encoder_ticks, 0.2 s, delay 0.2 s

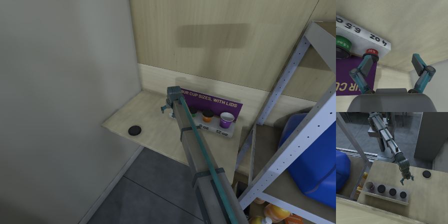R joints -38 94 166 166 0 -71 0, 739 546 121, 31 24 -92, -62 78 -1, 96. Torso joints 604. Camera 31 208 783, 68 34 -65, 45 -89 0
1610,3118,166,166,2043,1239,2048,96,604

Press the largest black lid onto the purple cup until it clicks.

1519,3105,164,164,2048,1250,2051,96,604
